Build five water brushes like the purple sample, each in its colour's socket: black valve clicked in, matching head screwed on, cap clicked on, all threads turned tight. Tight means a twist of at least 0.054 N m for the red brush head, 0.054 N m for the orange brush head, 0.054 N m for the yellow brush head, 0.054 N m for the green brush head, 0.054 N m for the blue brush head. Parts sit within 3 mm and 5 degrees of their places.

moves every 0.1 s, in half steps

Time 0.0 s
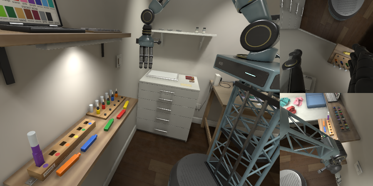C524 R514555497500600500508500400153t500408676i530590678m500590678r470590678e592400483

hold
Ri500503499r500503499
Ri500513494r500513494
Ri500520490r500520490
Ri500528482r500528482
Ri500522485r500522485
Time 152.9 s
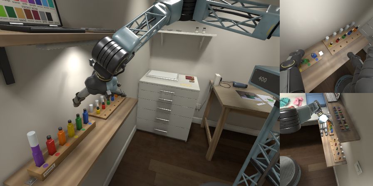C524 R461576393465577553580495560139t500418676i530624657m500580679r470624657e553473437

Rt500509499m500489499
Rt500507500m500490500
Rt500506500m500490500
Rt500506500m500489500
Rt500507500m500488500
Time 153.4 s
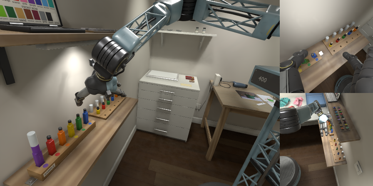C524 R461576393465577553580495560112t500428676i530624657m500563678r470624657e553473437

R500500500t500508500m500488500
Rt500508500m500489500e498482490
Rt500509500m500489500e496460478
Rt500509500m500488500e494448468
Rt500509500m500488500e496448468
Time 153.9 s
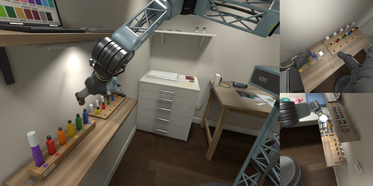C524 R461576393465577553580495560084t500439676i530624657m500546678r470624657e552467433

Rt500509500m500488500e496454468
Rt500509500m500488500e498464476
Rt500509500m500488500
Rt500510500m500488500
Rt500511500m500490500
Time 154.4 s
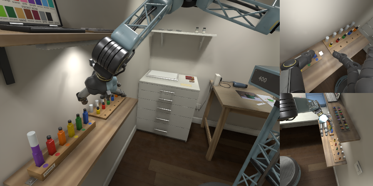C524 R461576393465577553580495560054t500452676i530624657m500529678r470624657e552460429

Rt500512500m500495500
Rt500512500m500496500
Rt500512500
Rt500512499
Rt500502499m500498499
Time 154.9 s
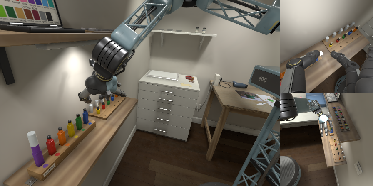C524 R461576393465577553580495560034t500466676i530624657m500524678r470624657e552460429

R500502504t500503498i500498502m500494498r500497503
R498514516500502500500t500503500i500501499m500501500r500501500
R496530534498504500500m500502501
R498550560498506498500t500503501m500503501r500501499
R499566578498506498500t500504500
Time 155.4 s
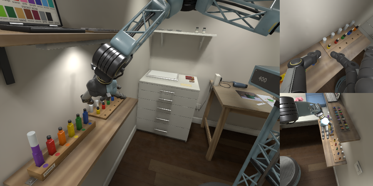C524 R461583401468578553582495558029t500471676i530622659m500523678r470623658e552463431

R498576568498504500500t500502499i500502498m500497499
R492576546498502500500t500504499i500499501m500492498r500498501e496556520
R490562522t500502500i500503498m500501500r500502498
R490542512t500502500i500502498m500498500
R494518504t500500501i500503497m500505501r500505496
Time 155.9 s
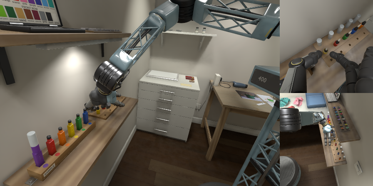C524 R459598410469579553582495556023t500474675i530622659m500521677r470620661e551475435

R498506500i500503497m500503501r500505496
Rr500504496
R500500500r500502498
Ri500504496r500502498
Rr500504496
hold
Ri500504496
hold
R498502502
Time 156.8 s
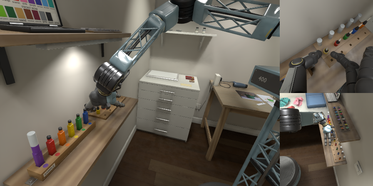C524 R459599410468579553582495557027t500474676i530622660m500523678r470622659e551475435

R496510506
R494516510
R492522514
R492520514
R494516510500502502500
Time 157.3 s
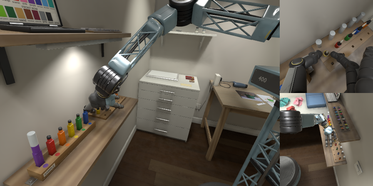C524 R457603413469579553582495556027t500474676i530622660m500523678r470622659e550478435

R496510506
R498504502
hold
hold
Rt500504500i500503497m500496500r500503498
Rt500505500m500495500
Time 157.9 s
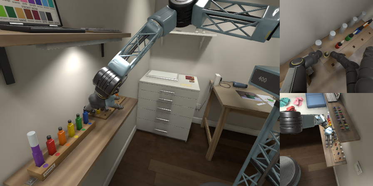C524 R456604413468579553583496556026t500474676i530622660m500523678r470622659e550479435

Rt500505500m500495500
Rt500502500m500499500
Rt500504499i500503497m500495498r500499501
Rt500507497i500499500m500489496r500493506
Rt500510496i500496504m500485494
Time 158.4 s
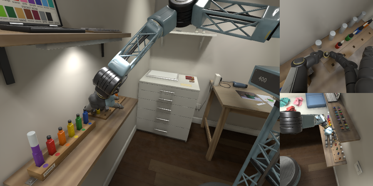C524 R456604413468579553583496556016t500479676i530619662m500518678r470623658e550479435

Ri500494505r500492506
Ri500494504r500492506
Ri500494504r500492506
Ri500494504r500492505
Ri500493505r500492505
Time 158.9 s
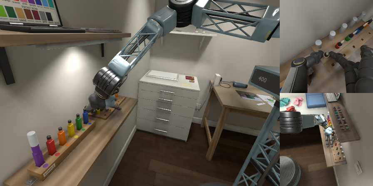C524 R456604413468579553583496556014t500480675i530610668m500517677r470611668e550479435

Ri500493505r500492505
R500498500i500496503r500492505
R500488500i500501499r500492505
R502474498
R508454486
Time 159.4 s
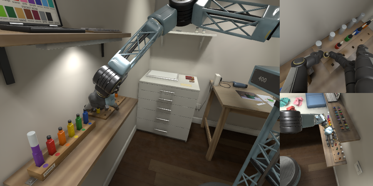C524 R456602413468579553583496556014t500480675i530604673m500517677r470599675e551478436

R512436470e508458496
R508416444e502452484
R501408422
R487414402
R473430390
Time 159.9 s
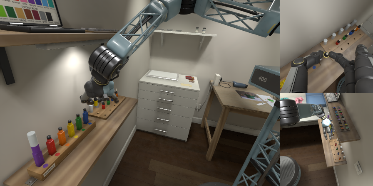C524 R457582398468579553583496556014t500480675i530603674m500517677r470598676e550465430

R459454382500498498500e457498424
R451476382e451518418
R451496392e451528416
R455510408e457532422
R466518438e468534446
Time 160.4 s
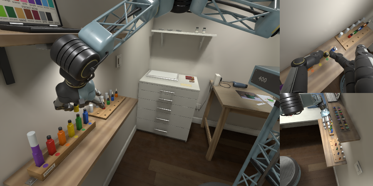C524 R446577371469579553582495557014t500480675i530603674m500517677r470598676e539469410

R480520466
R492514488500500502500
R498504496
hold
hold
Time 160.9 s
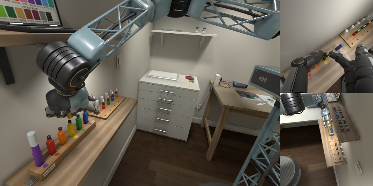C524 R444579366468579553582495556014t500480675i530603674m500517677r470598676e536473405

hold
hold
R500500496
R500500492
R502500488
R502500488
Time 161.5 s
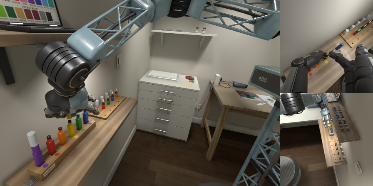C524 R444579365468579553582495556014t500480675i530603674m500517677r470598676e536473404

R502502490
R502504494
R502506496
R500508498
R500510500
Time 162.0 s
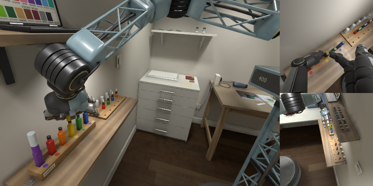C524 R444580363468579553582495557014t500480675i530603674m500517677r470598676e535473403

R500512500
R500512500
R500512500
R500510500
R500510500
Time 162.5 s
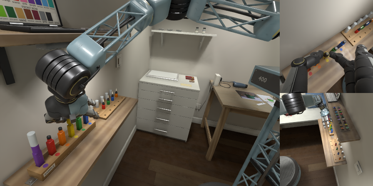C524 R444584363468579553582495556014t500480675i530603674m500517677r470598676e535475403

R500508500
R500508500
hold
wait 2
R502500502t500504499i500503498m500493498
R502496502t500499500i500501500m500499500
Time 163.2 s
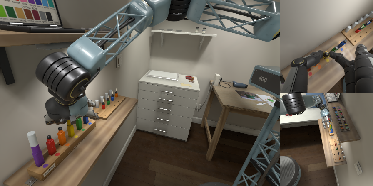C524 R444585363468579553582495557014t500480675i530602674m500517677r470598676e535476403

Rm500501500
R500498500
Rt500499500m500501500
Rm500501500r500502499
Rt500496500i500501499m500504500r500503498
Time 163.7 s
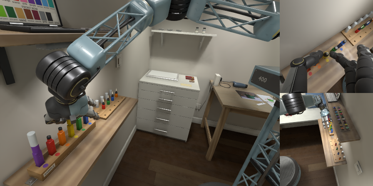C524 R444584363468579553582495557018t500478675i530603673m500519678r470598675e535475403

Ri500501500
Ri500506496r500508496
Ri500514491m500502500r500515490
Rt500499500i500516488r500515490
R500500500498498500500i500512491m500501500
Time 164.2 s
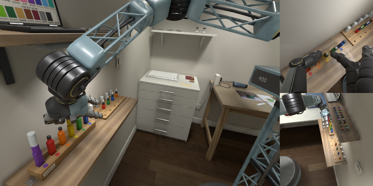C524 R444584363468579553582495557026t500475675i530614666m500523678r470611668e535475403

R502500502488494506500t500499500i500509492r500507494
R502500504476488512500i500506495r500507495
R504500508464484514500m500501500r500505496
R504500508456482510500t500501500i500503498m500499500r500512490
R502500506456482506500t500504500m500496500e555516614
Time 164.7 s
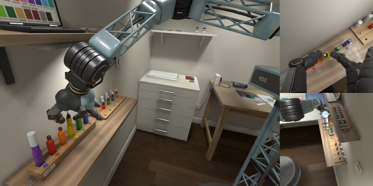C524 R444584363458585531576515563027t500474675i530625657m500524678r470616665e542473419

R502498504460488502500
R500500502466510504500t500504500m500496500
R498500500468536506500t500504500m500496500
R500502496466560508500t500501500m500499500
R500500500462574510500t500503499i500499500m500493498r500499500e504534516
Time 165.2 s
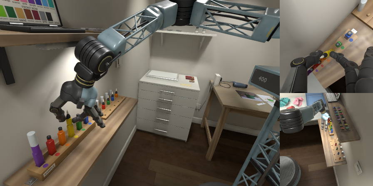C524 R444584363456589512586538534020t500477676i530623658m500521678r470623658e549479433

R500500500460580512500t500507497i500495504m500487495r500495504
R500502502460582512500t500508497i500492507m500485494r500492507
R500500498460582512500t500510497i500493506r500493506e502538512
R500500498462582512500i500494504r500494504
R498500500462580514500i500495504r500495504e502544510
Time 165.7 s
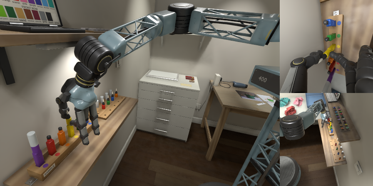C524 R444584363457589513582545463018t500478676i530612668m500519677r470612668e549488436

R498500500460580514500i500497502r500497502
R500502502460582512500
R500500500462576512500t500505498m500493498
R500502498468566510500t500500499m500499500e504542508
R500500500482538506500t500499500m500501500
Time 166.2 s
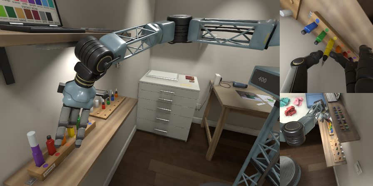C524 R444584363457589512529527408018t500478675i530608670m500519677r470609670e551499439

R500502500504496500500t500498500m500501500
R500500500522456494500m500501500
R500500498534432490500t500498500m500501500
R500498502538422488500t500497500m500503500
R500500500540418488500t500497500e496460490
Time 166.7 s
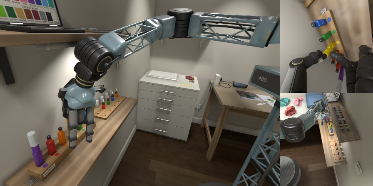C524 R444584364456589513567542439024t500475676i530608670m500522678r470609670e550493438

R500500500540418488500
R500500500540418488500i500506496r500506496
R500498502540420488500i500511492r500511492
R502498500538420488500e498468490
R500498500538418488500i500507494m500501500r500507494
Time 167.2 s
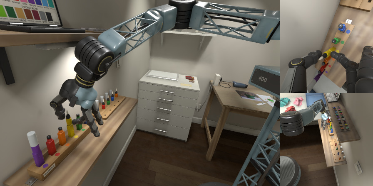C524 R444584363456589513590542514027t500473676i530618663m500523678r470618663e549483435

R500502500538420488500t500501500i500508493r500508493
R500498500536428490500t500504500m500497500
R502498500530442492500t500505500
R500498502510478496500r500503497
R500500500488520502500t500505500m500496500e502516508
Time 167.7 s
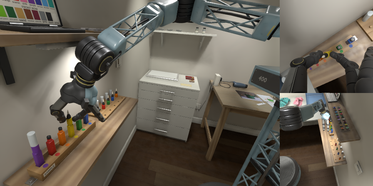C524 R444584364456589512576529558021t500477676i530623658m500521678r470623658e548476432

R500502498472556508500
R500502500464574510500t500501500m500499500
R500500500460580512500t500504498i500499500m500494498r500502498e502536514
R500502500460582512500t500507497i500496504m500489496r500498502
R500502500460582512500t500510496i500492507m500486495r500494505
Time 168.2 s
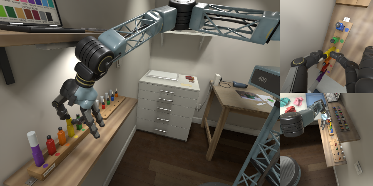C524 R444584364456589512589545490019t500478676i530620662m500520677r470619662e549484435

R500500498460582512500i500492506r500492506e502542512
R498500498462582512500i500492506r500492506
R498502502462582512500i500493505r500493505
R498500500462580514500i500492505r500493504e504546510
R500500500462578514500t500506498i500496502m500491497r500497502
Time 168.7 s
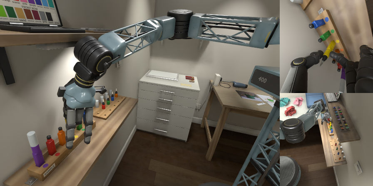C524 R444584363457589513551536422017t500479675i530608670m500520677r470608670e550494438

R500502500466568512500t500501500i500502499m500498500r500502499
R498498500478546508500t500499500i500506496m500501500r500505497
R500500500498504500500t500498500m500501500
R500500500518464494500t500498500i500501499m500501500
R502500500532436492500t500498500m500502500
